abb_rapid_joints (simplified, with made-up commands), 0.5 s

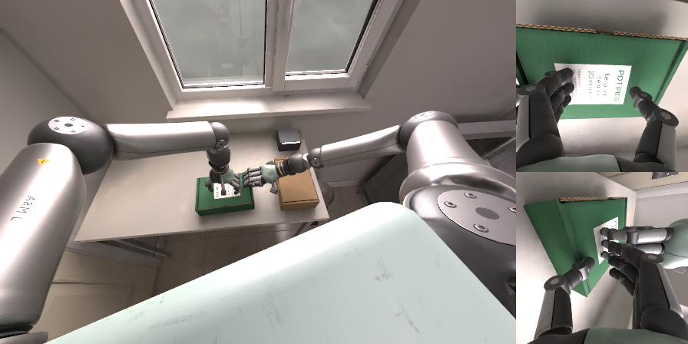R joints 67 58 -116 100 1 19 52, 485 -122 107, 23 84 -49, 13 47 87, 20, tips 0 -20 146, 23 18 146, 0 18 146, -23 18 146. L joints 89 -2 -119 78 -67 2 68, 503 -16 97, 1 9 -100, 24 97 9, 84, tips 0 52 145, 23 -50 147, 0 -50 146, -23 -57 146. Torso joints 897. Base. Head -21 56. Camera 120 -27 760, 51 -20 -84, -36 -93 0
T_ROB_R: MoveAbsJ [66.5,58.2,-115.8,100.4,1.4,19.5,52.2], v10, fine, tool0;
T_ROB_R: g_MoveTo 20.5;
T_ROB_R: Set_thumb [0.0,-20.3,145.6];
T_ROB_R: Set_index [23.0,18.4,146.4];
T_ROB_R: Set_middle [0.0,17.9,146.5];
T_ROB_R: Set_ring [-23.0,17.9,146.2];
T_ROB_L: MoveAbsJ [88.6,-2.3,-118.5,78.0,-66.8,2.5,67.6], v10, fine, tool0;
T_ROB_L: g_MoveTo 84.4;
T_ROB_L: Set_thumb [0.0,51.9,145.1];
T_ROB_L: Set_index [23.0,-50.0,146.9];
T_ROB_L: Set_middle [0.0,-50.2,146.5];
T_ROB_L: Set_ring [-23.0,-57.0,146.2];
Set_torso [896.6];
Set_base [0.0,0.0,0.0];
Set_head [-21.3,56.5];

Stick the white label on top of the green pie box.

T_ROB_R: MoveAbsJ [66.1,58.0,-115.9,100.1,1.5,19.5,52.3], v10, fine, tool0;
T_ROB_R: g_MoveTo 32.0;
T_ROB_R: Set_thumb [0.0,-31.1,148.0];
T_ROB_R: Set_index [23.0,19.3,146.3];
T_ROB_R: Set_middle [0.0,18.0,146.4];
T_ROB_R: Set_ring [-23.0,18.2,146.1];
T_ROB_L: MoveAbsJ [87.9,-3.1,-118.2,77.1,-66.4,2.6,67.5], v30, fine, tool0;
T_ROB_L: g_MoveTo 84.9;
T_ROB_L: Set_thumb [0.0,52.3,145.0];
T_ROB_L: Set_index [23.0,-50.3,146.9];
T_ROB_L: Set_middle [0.0,-50.4,146.8];
T_ROB_L: Set_ring [-23.0,-52.0,147.0];
Set_base [0.0,0.1,0.0];
